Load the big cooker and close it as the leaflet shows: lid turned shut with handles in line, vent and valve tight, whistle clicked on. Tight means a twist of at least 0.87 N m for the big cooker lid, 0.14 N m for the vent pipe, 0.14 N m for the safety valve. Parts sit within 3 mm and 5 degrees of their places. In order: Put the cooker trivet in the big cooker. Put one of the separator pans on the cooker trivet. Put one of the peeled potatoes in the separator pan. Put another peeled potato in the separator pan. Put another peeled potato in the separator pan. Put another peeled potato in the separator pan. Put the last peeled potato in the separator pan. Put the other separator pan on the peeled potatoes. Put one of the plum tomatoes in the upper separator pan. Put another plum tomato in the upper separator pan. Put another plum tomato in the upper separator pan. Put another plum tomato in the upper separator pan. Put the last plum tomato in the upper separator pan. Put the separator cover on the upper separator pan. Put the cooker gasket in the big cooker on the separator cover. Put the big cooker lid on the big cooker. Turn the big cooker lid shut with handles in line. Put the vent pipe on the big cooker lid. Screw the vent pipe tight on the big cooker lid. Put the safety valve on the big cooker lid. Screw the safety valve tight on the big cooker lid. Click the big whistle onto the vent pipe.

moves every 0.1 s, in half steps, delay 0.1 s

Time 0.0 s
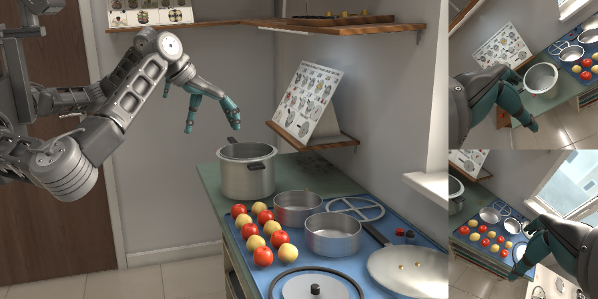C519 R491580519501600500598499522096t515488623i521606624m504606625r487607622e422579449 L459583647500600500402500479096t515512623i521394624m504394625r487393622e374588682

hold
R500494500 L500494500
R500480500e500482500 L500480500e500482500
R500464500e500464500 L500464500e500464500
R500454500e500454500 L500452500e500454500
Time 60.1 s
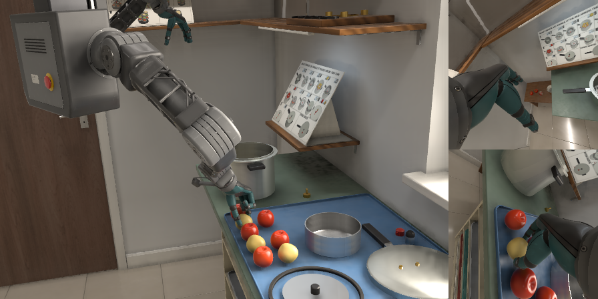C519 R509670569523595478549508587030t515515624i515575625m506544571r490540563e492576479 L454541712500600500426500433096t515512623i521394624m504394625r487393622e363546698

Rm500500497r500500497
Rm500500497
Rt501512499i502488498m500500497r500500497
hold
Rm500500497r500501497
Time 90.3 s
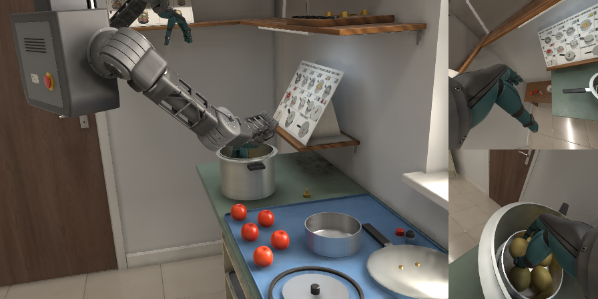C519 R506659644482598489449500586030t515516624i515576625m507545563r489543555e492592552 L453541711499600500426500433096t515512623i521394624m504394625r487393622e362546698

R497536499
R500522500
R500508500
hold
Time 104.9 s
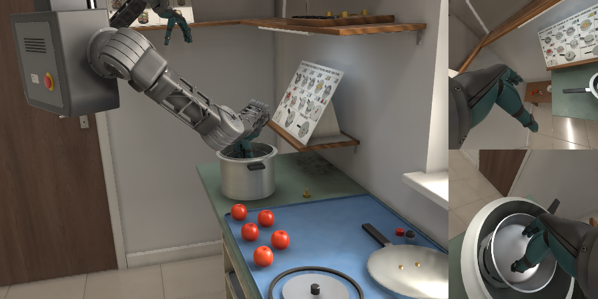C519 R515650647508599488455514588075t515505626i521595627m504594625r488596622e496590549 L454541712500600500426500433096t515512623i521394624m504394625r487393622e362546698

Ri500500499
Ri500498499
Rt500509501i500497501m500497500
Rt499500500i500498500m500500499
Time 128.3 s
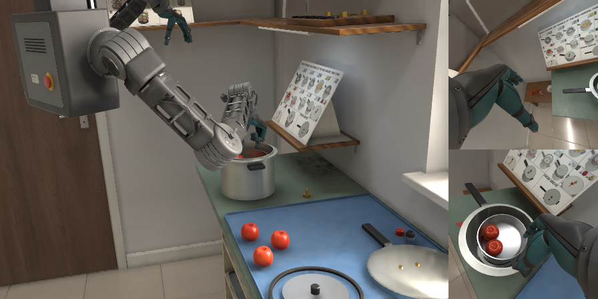C519 R518627626480598503572513568048t515504625i515590625m506543574r490541566e494595519 L454541712500600500426500433096t515512623i521394624m504394625r487393622e362546698

R486498398496484481500
R488518397496482481500t500499500
R487538399495484482500
R489550403495484482500
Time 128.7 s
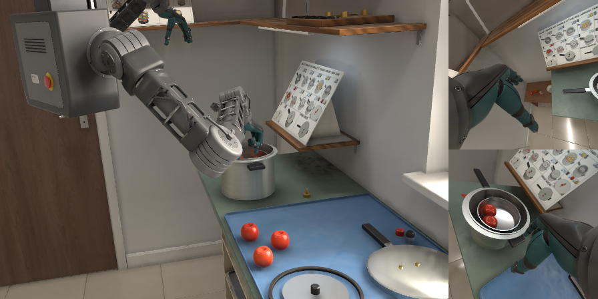C519 R516629607493600499566505575051t515501625i515592625m506543574r490541566e493591501 L454541712500600500426500433096t515512623i521394624m504394625r487393622e362546698

R487554404497484483500
R487554404496484481500
R487554404496484481500
R488554406496484481500
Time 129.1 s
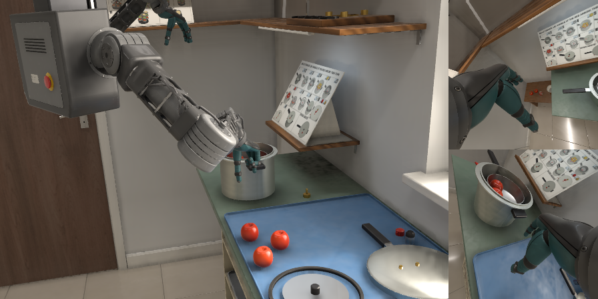C519 R513642583509600496556498583051t515501625i515592625m506543574r490541566e489575475 L453541712500600500426500433096t515512623i521394624m504394625r487393622e362546698

R489554403496484481500
R489554403496484481500e492430454
R487554404496484481500e490440462
R487552408497484483500
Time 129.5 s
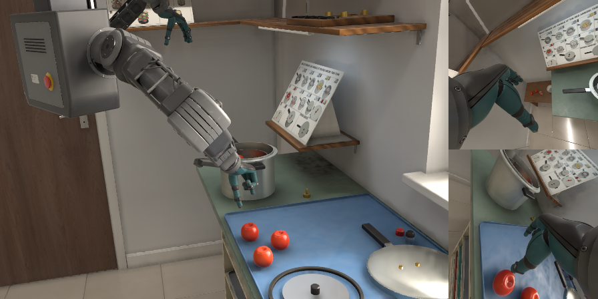C519 R512652565522597496546494589051t515501625i515592625m506543574r490541566e487564466 L453541711500600500426500433096t515512623i521394624m504394625r487393622e362546698

R488544426498488485500
R493532447499492489500
R496516472
R500504488499498498500
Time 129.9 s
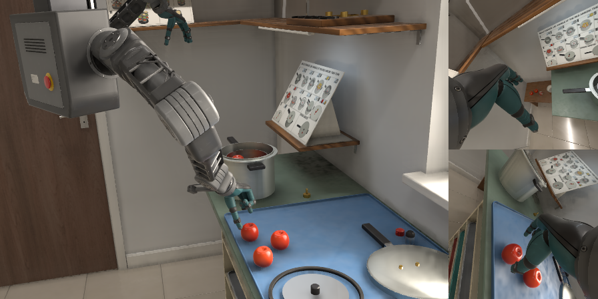C519 R510661550531595497538491592051t515501625i515592625m506543574r490541566e482558460 L453541711500600500426500433096t515512623i521394624m504394625r487393622e363546698

hold
hold
R508522502t500505500i500494500
R515544503t500511500i500488500
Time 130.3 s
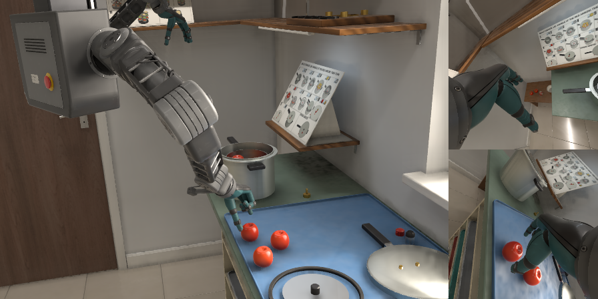C519 R510661550532595497537491592051t515501625i515592625m506543574r490541566e482557460 L454541711500600500426500433096t515512623i521394624m504394625r487393622e363546698

R517548502i500488500
R514540501t500510500i500488500
R509524500t500509500i500488500
Rt500509500i500495500
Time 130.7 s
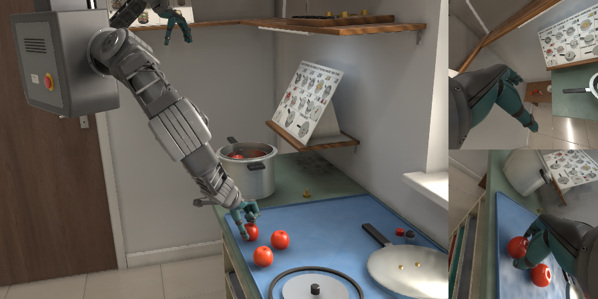C519 R514670550532595497537491592032t515513625i515577625m506543574r490541566e478566461 L454541711499600500426500433096t515512623i521394624m504394625r487393622e363546698

Rt501501500i501498500
Rt501505499i501493499m500500498r500500498
Rt502508499i502488498m500500497r500500497
Rt501509499m500500497
Rt501512499i501487498m500500497r500500497
Rm500500497r500500497
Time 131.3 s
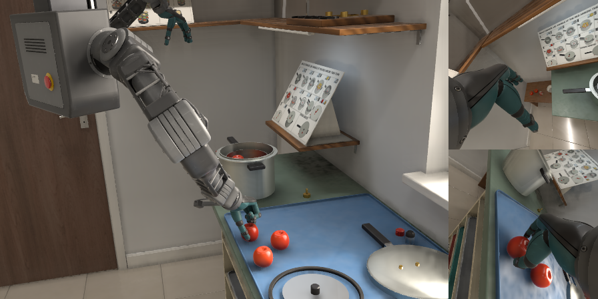C519 R514670550532595497537491592029t515514625i515574625m506543571r490541563e477567462 L454541712500600500426500433096t515512623i521394624m504394625r487393622e363546698

Rm500500497
Rt501512498i502488498m500500497r500501497
hold
Rm500500497r500501497
R500498500
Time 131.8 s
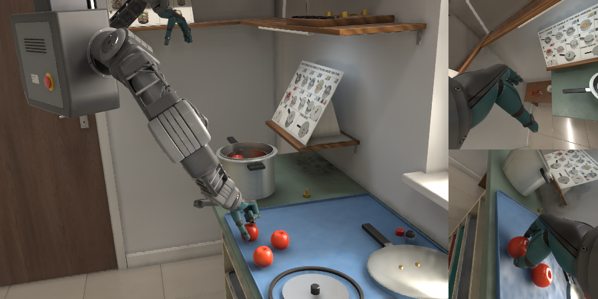C519 R514671550532595497537491592028t515515624i515574625m507543566r490542558e477567462 L454541712500600500426500433096t515512623i521394624m504394625r487393622e363546698

R500476500
R501452506500498500500t501511499m500501498r500501498
R504436528500490500500t501512499i501488498
R502432552500480500500
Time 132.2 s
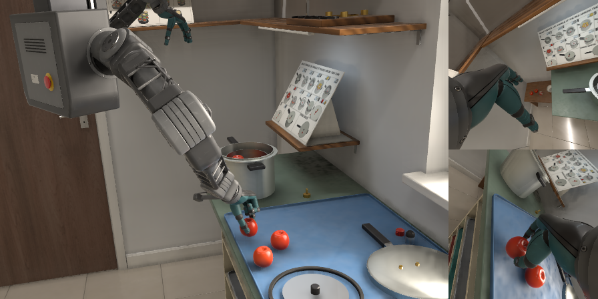C519 R514664551531595497536491593027t515516624i515572625m507544564r490543556e480563461 L453541711500600500426500433096t515512623i521394624m504394625r487393622e363546698

R504436571500470500500
R504444580500466500500
R504448585500466500500
R504450585500466500500
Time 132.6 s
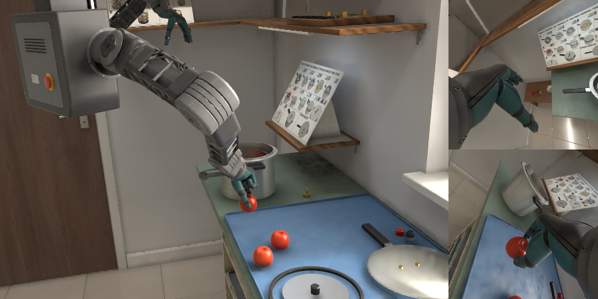C519 R514650569532595505512491599027t515516624i515572625m507544563r490543555e494555468 L454541711499600500426500433096t515512623i521394624m504394625r487393622e363546698

R504448585500464500500e523518528
R505446587500462500500e517532530
R504446588501462502500e520536539
R506446588501464502500e528532549
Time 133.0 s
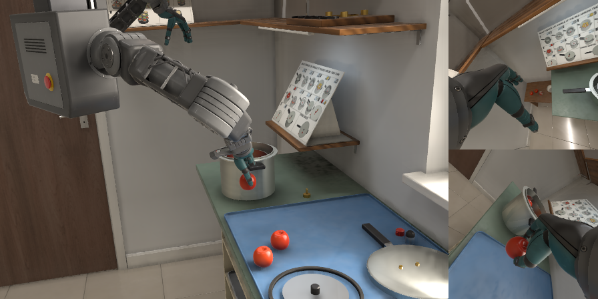C519 R515640586530595512488492599027t515516624i515572625m507544563r490543555e497559473 L453541711499600500426500433096t515512623i521394624m504394625r487393622e363546698

R506446588501464502500
R505448589500462500500
R504448588500462500500
R505448589503464501500
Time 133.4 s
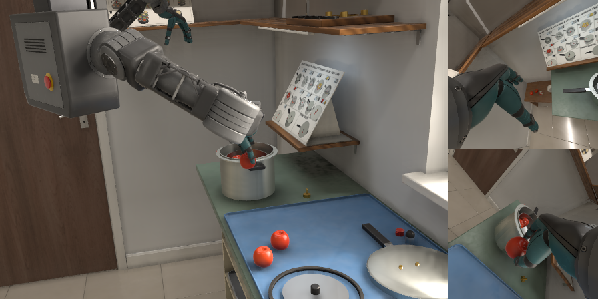C519 R516627608525595520458492591027t515516624i515572625m507544563r490543555e505568489 L453541711499600500426500433096t515512623i521394624m504394625r487393622e363546698

R506462591503464501500
R506482596500464500500
R506500600500464500500
R506512600500464500500
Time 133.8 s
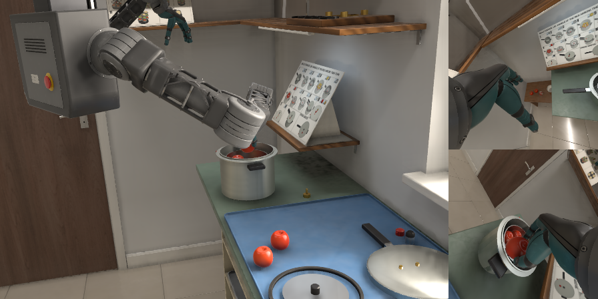C519 R517622626519595526438491578027t515516624i515572625m507544563r490543555e508575505 L453541711499600500426500433096t515512623i521394624m504394625r487393622e363546698

R505522598500464500500
R507524597502466499500
R507536586502472499500
R508548571502478499500
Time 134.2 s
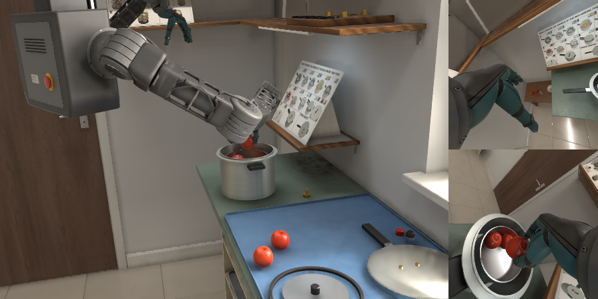C519 R518628649510595530419491557027t515516624i515572625m507544563r490543555e507580539 L454541712499600500426500432096t515512623i521394624m504394625r487393622e363546698

R509552548499488498500
R509544527499496498500
R506526510
hold
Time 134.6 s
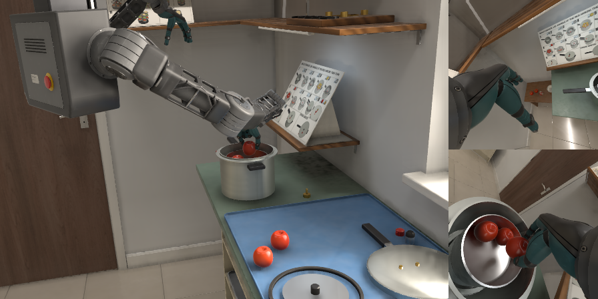C519 R519637656509595530415491552027t515516624i515572625m507544563r490543555e503581551 L453541711499600500426500433096t515512623i521394624m504394625r487393622e363546698

R503500501
R502500499
R500502500
R503516510
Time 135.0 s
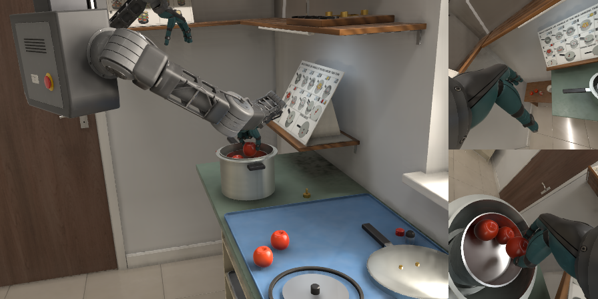C519 R519637657509595531415491553027t515516624i515572625m507544563r490543555e503581551 L454541711500600500426500433096t515512623i521394624m504394625r487393622e363546698

R507534521
R507544524
R504550516
R501544506
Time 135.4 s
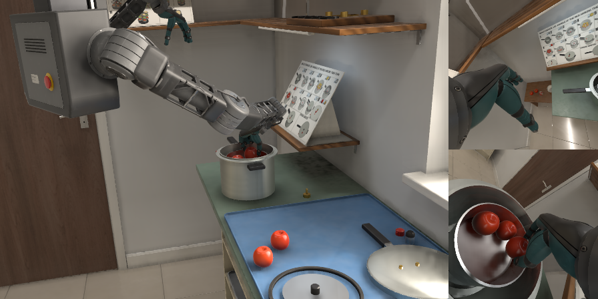C519 R521646661509595531415491553027t515516624i515572625m507544563r490543555e499581559 L454541712499600500426500433096t515512623i521394624m504394625r487393622e363546698

R500532500
R500516500
hold
R499504498
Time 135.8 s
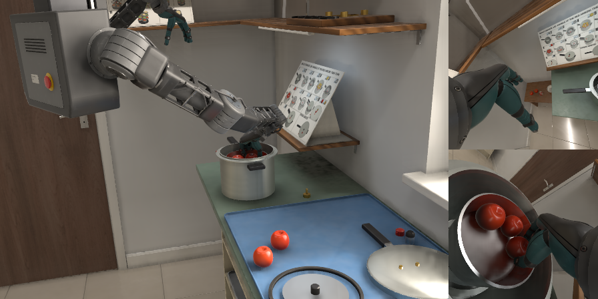C519 R521650661509595531415491553027t515516624i515572625m507544563r490543555e497581562 L454541712500600500426500433096t515512623i521394624m504394625r487393622e363546698

hold
Rt501510499i501490499m500501500
Rt500504500i500496500
Rt500499500i500501500m500499500
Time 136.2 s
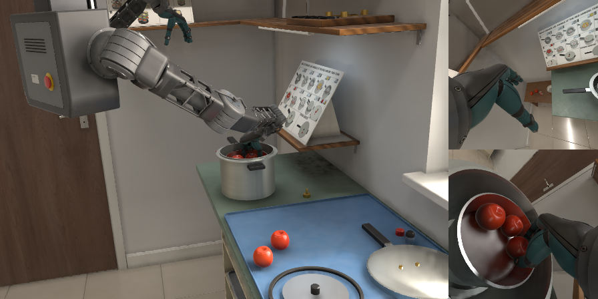C519 R520650661509595531415491553028t514516624i514573626m507545563r490543555e497581562 L454541712500600500426500433096t515512623i521394624m504394625r487393622e363546698

R501504497t500497500i500503500m500499500
Rt501496500i501504500
hold
hold
